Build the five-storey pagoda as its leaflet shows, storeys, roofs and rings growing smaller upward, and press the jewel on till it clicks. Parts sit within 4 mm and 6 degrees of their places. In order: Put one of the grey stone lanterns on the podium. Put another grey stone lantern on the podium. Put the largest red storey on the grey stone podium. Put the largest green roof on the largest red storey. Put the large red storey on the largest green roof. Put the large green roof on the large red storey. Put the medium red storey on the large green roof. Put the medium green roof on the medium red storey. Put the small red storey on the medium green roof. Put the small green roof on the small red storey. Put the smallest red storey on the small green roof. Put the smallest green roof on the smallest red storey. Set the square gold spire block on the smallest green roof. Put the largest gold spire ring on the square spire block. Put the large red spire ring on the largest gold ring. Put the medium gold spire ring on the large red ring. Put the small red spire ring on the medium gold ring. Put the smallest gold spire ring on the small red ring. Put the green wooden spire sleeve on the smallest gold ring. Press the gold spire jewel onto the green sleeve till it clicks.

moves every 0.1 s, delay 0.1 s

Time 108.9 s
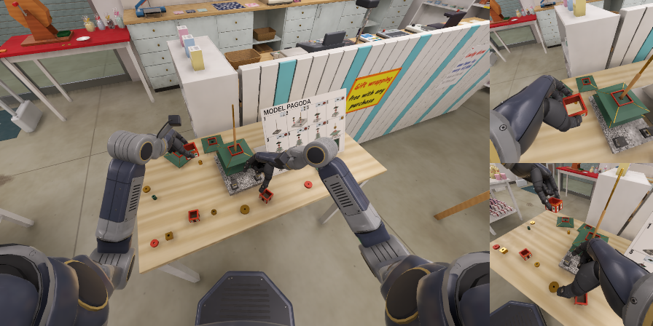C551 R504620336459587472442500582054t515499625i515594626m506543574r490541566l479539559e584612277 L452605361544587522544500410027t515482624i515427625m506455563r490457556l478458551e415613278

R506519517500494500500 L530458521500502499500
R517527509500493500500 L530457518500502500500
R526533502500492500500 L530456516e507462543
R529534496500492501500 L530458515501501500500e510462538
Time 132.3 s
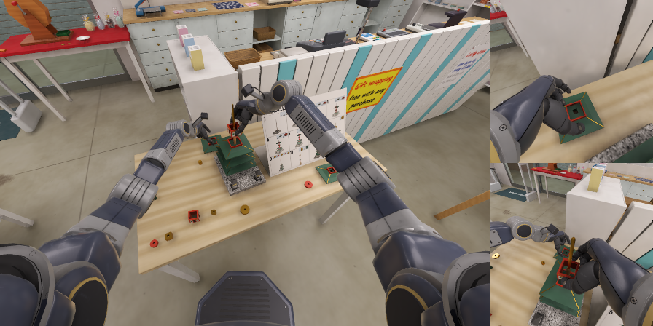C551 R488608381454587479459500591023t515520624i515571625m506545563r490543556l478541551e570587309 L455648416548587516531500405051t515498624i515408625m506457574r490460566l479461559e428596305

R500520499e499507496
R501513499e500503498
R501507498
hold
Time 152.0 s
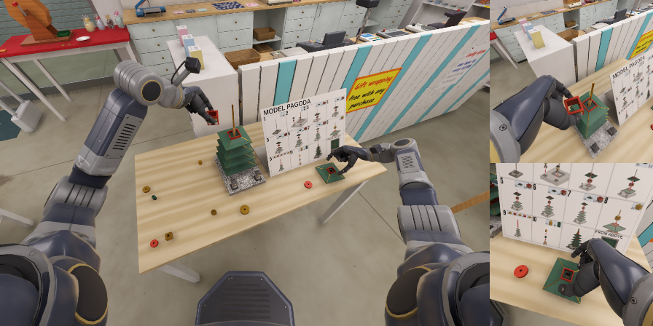C551 R596648371453587484470500595045t515506624i515587626m506544574r490540566l479539560e599593286 L474578372549587510519500402019t515477624i515432626m506455563r490458556l478458551e405582301

L522474517500485500500
L522479513500489500500
L520484509500492500500
L517491507501494500500
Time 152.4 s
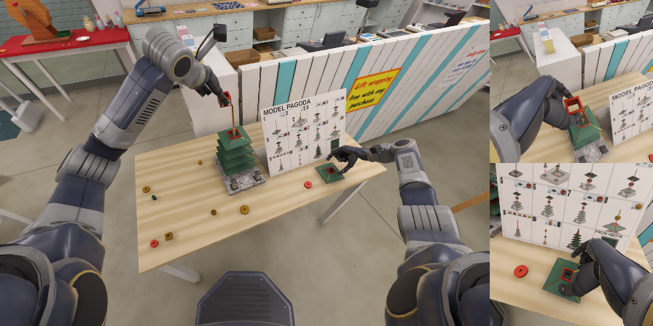C551 R595649371452587484470500595045t515506624i515587626m506544574r490540566l479539560e599594286 L483569379546587518537500407019t515477624i515432626m506455563r490458556l478458551e414571312

L511503503501496500500
L505514501
L501521500500499500500
L499526499e496514494
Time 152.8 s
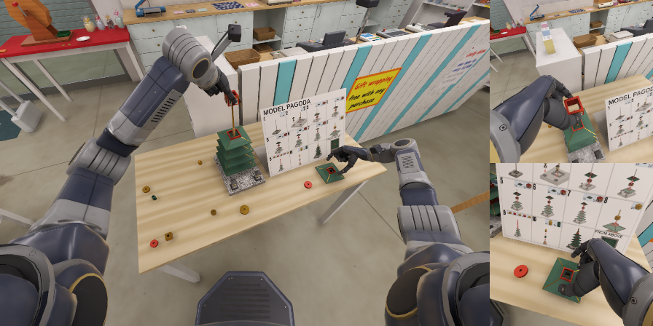C551 R595649371452587485470500595045t515506624i515587626m506544574r490540566l479539560e599594286 L487574381545587520541500409019t515477624i515432626m506455563r490458556l478458551e417574312

L499533498e494519491
L498539498e495524488
L499541499e497525487
L499540499e498524487
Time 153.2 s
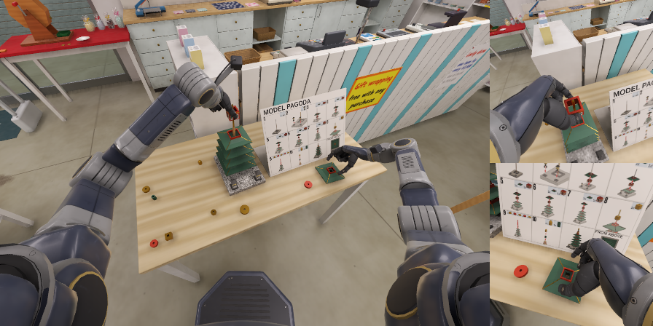C551 R596648371452587484470500595045t515506624i515587626m506544574r490540566l479539560e599594286 L487590381545587520541500409019t515477624i515432626m506455563r490458556l478458551e415583308

L499534498e498520488
L499526498e499514491
L499517499
L499511499
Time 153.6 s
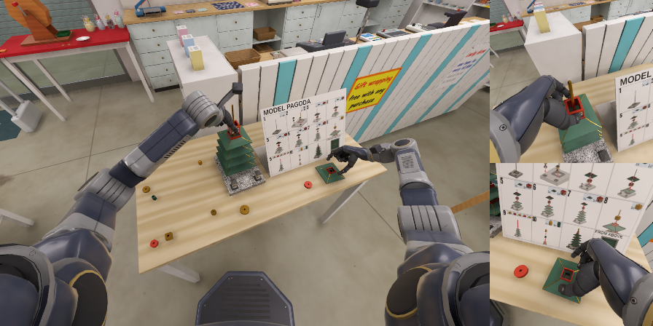C551 R596648371452587485470500595045t515506624i515587626m506544574r490540566l479539560e599594286 L487603381545587520540500409019t515477624i515432626m506455563r490458556l478458551e415590303

hold
L499501499
hold
L499499499
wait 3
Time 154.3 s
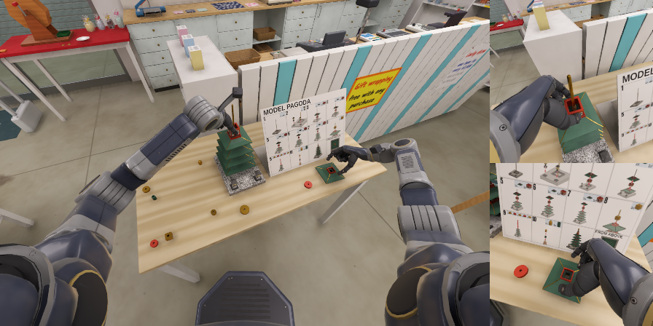C551 R596648371452587485470500595045t515506624i515587626m506544574r490540566l479539560e599594286 L487604381545587520541500409019t515477624i515432626m506455563r490458556l478458551e415591303

L498499499
hold
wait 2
R499505498t500508500i500493500 L499501498504499494500
R499512497501500500500t500503500i501499500 L499502498507498490500
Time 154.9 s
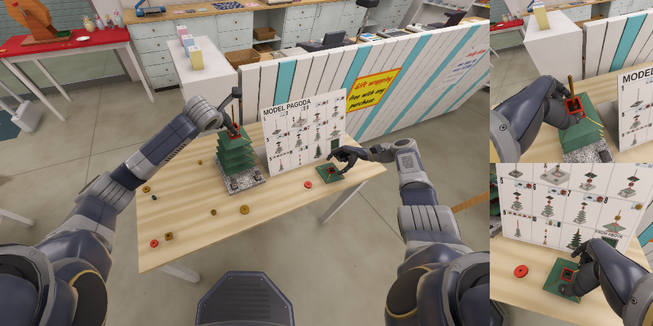C551 R596649371453587485470500595045t515506624i515587626m506544574r490540566l479539560e598594286 L487604381546586521541500409019t515477624i515432626m506455563r490458556l478458551e414593301

R499513497t500507500i501494500m500500499r500500498l500501499 L498503498505499492500
R499511498i500496500m500500501r499500500l500501500 L499503498
R499509499i500496500 L498502498
R499506499t500503500i500496500m500500501r500500501l500500501 L497501498
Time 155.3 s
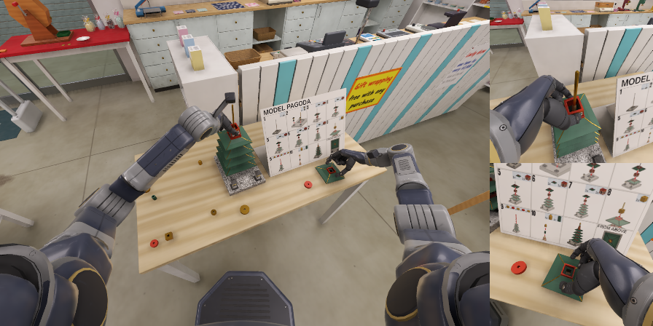C551 R596654370452587485470500595035t515512624i515582626m506544574r490540565l479539559e597594287 L487605381554580527542502409019t515477624i515432626m506455563r490458556l478458551e413597297

Ri500497500l500499500 L498501498500500501500
R499499499t500508499i500491499m500500497r500500498l500500498 L500502499499500503500
Rt500501500i500497500m500500499r500501500l501500500 L502503500497500506500
Ri500501500r500500501 L503504501496500509500
